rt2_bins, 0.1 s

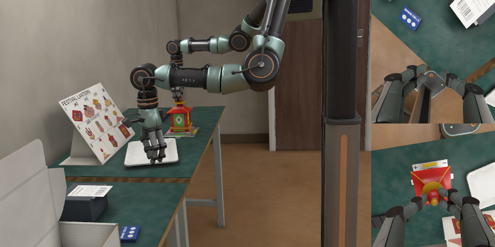R 559 -402 177, 0 4 -100, 9 99 4, 17, tips 0 -17 145, 12 17 146, -12 17 147. L 458 401 173, 0 0 -100, 68 -74 0, 26, tips 0 22 146, 12 -20 146, -12 -20 146. Base. Camera 93 1531 583, 22 -94 -26, -98 -20 -7

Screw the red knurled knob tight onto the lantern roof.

0 128 128 128 129 127 85 250 128 128 128 128 128 128 128 128 128 128 128 128 128 128 128 202 128 128 128 128 128 128 128 128 128 128 128 128
